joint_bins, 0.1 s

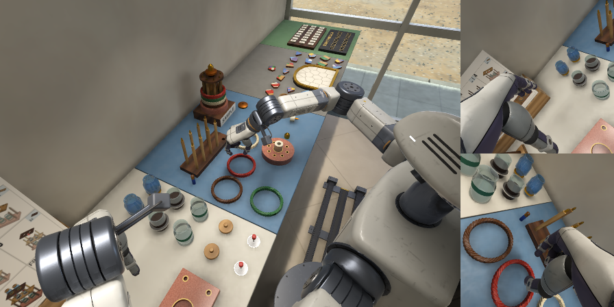R joints 91 28 -81 101 72 -69 26, 560 5 129, 7 -8 -99, 67 74 -1, 24, tips 15 19 124, 16 73 125, 6 43 74, -10 40 66, -22 39 60. L joints 7 95 37 104 96 -96 17, 411 471 329, 0 0 -100, -100 0 0, 96, tips 15 12 123, 21 -106 124, 4 -106 125, -13 -107 122, -28 -104 102. Torso joints 565. Base. Camera 122 426 792, 51 -44 -74, -68 -73 -3

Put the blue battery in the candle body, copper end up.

129 114 126 113 127 129 123 54 128 130 128 129 125 128 128 128 128 128 128 126 128 128 128 128 128 128 128 128 128 128 255 128 128 128 128 128 128 128 128 128 128 128 128 128 128 128 128 128 128 128
